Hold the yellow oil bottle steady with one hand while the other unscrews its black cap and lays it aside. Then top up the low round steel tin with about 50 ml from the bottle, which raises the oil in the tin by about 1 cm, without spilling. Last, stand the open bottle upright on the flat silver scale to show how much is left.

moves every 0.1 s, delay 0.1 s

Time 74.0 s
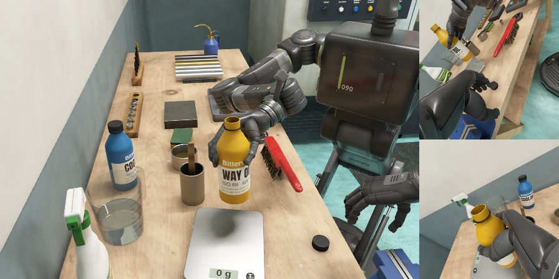C532 R514613401480545413403503524052t519516624i519583625m505584626r487588622l472588610e518621505 L587633380500600500584500445056t515489624i521418626m503418625r488418621l472415609e674569395

R493519462e517500477
R495515476e512501486
R497510488t504554477i501479498m499475494e508502493
R498506497e503502497
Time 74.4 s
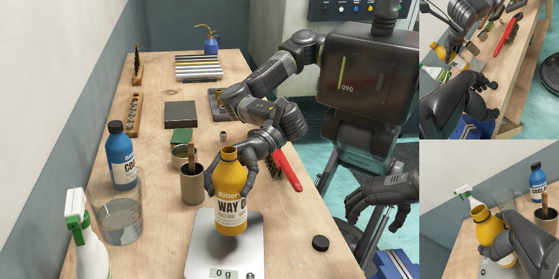C532 R512620387479545413403503525052t519516624i518583625m505584626r487588622l472588610e525621495 L587633380500600500584500445056t515489624i521418626m503418625r488418621l472415609e674569395

Re501501499
hold
hold
R500498502
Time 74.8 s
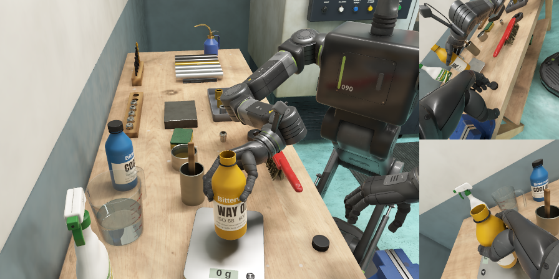C532 R511622386479545413403503524052t520516624i518583625m504583626r487587622l472588610e526622495 L587633380500600500584500445056t515489624i521418626m503418625r488418621l472415609e674569395

hold
hold
R499498503
R498498503
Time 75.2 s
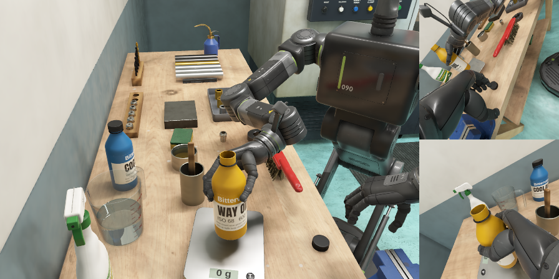C532 R511622386480545413403503524052t520516624i518583625m504583626r487587622l472588610e526622495 L587633380500600500584500445056t515489624i521418626m503418625r488418621l472415609e674569395

hold
hold
hold
R500501501501500500500
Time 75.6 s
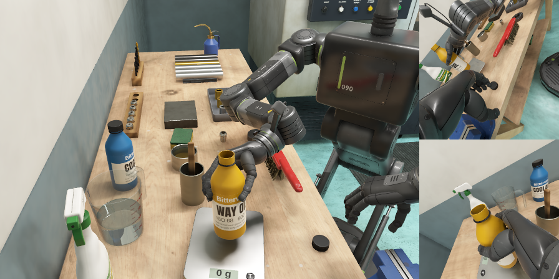C532 R511622387480545413403503524052t520516624i518583625m504583626r487587622l472588610e525622495 L587633380500600500584500445056t515489624i521418626m503418625r488418621l472415609e674569395

R501505500502499502500
R501510499504497503500
R501513499505497505500
R500512500504497504500
